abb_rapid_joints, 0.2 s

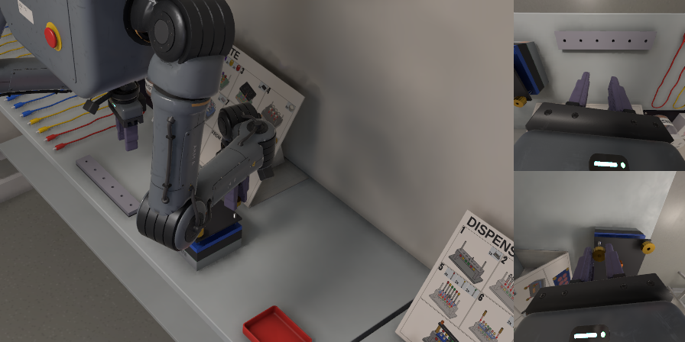R joints -15 5 -19 106 -58 -90 -25, 264 -92 147, 0 0 -100, -97 -23 0, 24. L joints -39 1 -1 118 -1 -79 -8, 202 240 130, 0 0 -100, 18 98 0, 36. Torso joints 728. Base. Camera -609 -1149 1381, 51 58 -64, 77 -63 4
T_ROB_R: MoveAbsJ [-14.9,5.0,-19.3,105.9,-58.0,-90.3,-25.3], vmax, fine, tool0;
T_ROB_R: g_MoveTo 24.0;
T_ROB_L: MoveAbsJ [-38.7,0.8,-1.0,118.0,-1.4,-79.3,-7.5], vmax, fine, tool0;
T_ROB_L: g_MoveTo 36.2;
Set_torso [727.7];
Set_base [0.0,0.0,0.0];

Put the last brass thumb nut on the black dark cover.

T_ROB_R: MoveAbsJ [-12.7,8.2,-22.9,103.3,-56.2,-86.9,-22.8], vmax, fine, tool0;
T_ROB_R: g_MoveTo 0.0;
Set_base [0.1,0.0,0.0];
